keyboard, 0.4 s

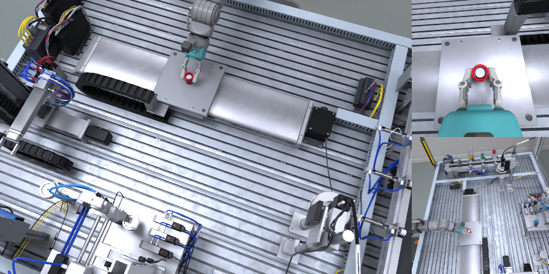R -85 980 569, -28 64 -71, -93 0 36, 26. Camera 1877, -3 94 35, 100 3 0

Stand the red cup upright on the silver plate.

> f3 x26
